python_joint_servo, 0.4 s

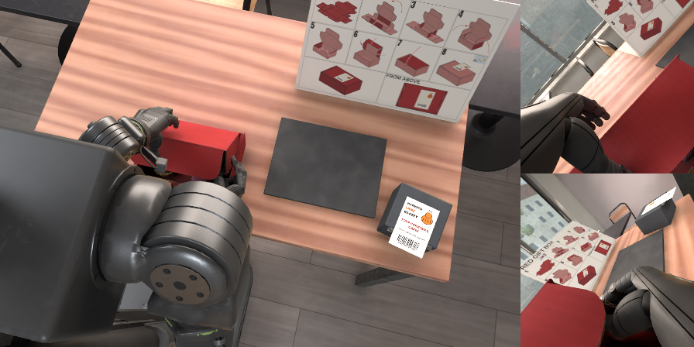R joints -34 4 -27 91 73 56 31, 309 -151 912, 97 19 -15, 16 -97 -19, 0, tips 12 32 104, 20 42 105, 6 44 104, -8 36 47, -18 35 43. L joints -18 -1 -42 122 -29 -78 27, 307 -15 975, -4 0 -100, -99 14 4, 68, tips 12 2 105, 18 -79 106, 3 -78 106, -10 -79 102, -23 -80 90. Torso joints 927. Base. Camera 25 -288 1812, 29 7 -95, 22 -98 -1
right.servo_j([-0.587, 0.066, -0.468, 1.591, 1.270, 0.972, 0.537])
right.gripper.move(0.000)
right.move_thumb(0.012, 0.032, 0.104)
right.move_index(0.020, 0.042, 0.105)
right.move_middle(0.006, 0.044, 0.104)
right.move_ring(-0.008, 0.036, 0.047)
right.move_little(-0.018, 0.035, 0.043)
left.servo_j([-0.319, -0.016, -0.741, 2.135, -0.511, -1.355, 0.479])
left.gripper.move(0.068)
left.move_thumb(0.012, 0.002, 0.105)
left.move_index(0.018, -0.079, 0.106)
left.move_middle(0.003, -0.078, 0.106)
left.move_ring(-0.010, -0.079, 0.102)
left.move_little(-0.023, -0.080, 0.090)
torso.move(0.927)
base.move(0.000, 0.000, 0.000)

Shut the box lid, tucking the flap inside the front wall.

right.servo_j([-0.586, 0.066, -0.468, 1.592, 1.272, 0.971, 0.536])
right.move_thumb(0.016, 0.049, 0.097)
right.move_index(0.018, 0.036, 0.102)
right.move_middle(0.004, 0.030, 0.095)
right.move_ring(-0.009, 0.035, 0.047)
right.move_little(-0.018, 0.034, 0.044)
left.servo_j([-0.317, -0.011, -0.741, 2.130, -0.509, -1.349, 0.485])
left.gripper.move(0.064)
left.move_thumb(0.013, -0.002, 0.105)
left.move_middle(0.003, -0.077, 0.105)
